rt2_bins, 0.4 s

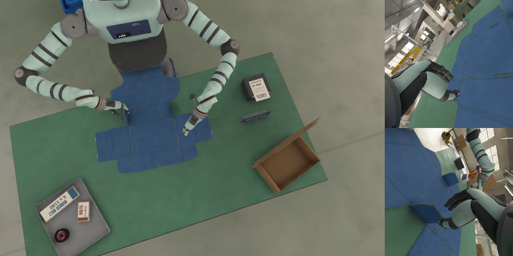R 458 -130 103, 28 7 -96, 2 100 8, 30, tips 13 18 104, 18 60 105, 4 60 105. L 609 177 93, 15 -13 -98, -66 73 -20, 30, tips 12 -18 104, 18 -61 105, 4 -61 105. Base. Camera 891 132 1259, -24 5 -97, 21 98 0

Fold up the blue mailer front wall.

0 128 128 101 128 128 129 160 128 128 128 128 128 128 128 128 128 180 89 112 134 134 183 160 128 128 128 128 128 128 128 128 128 128 128 128
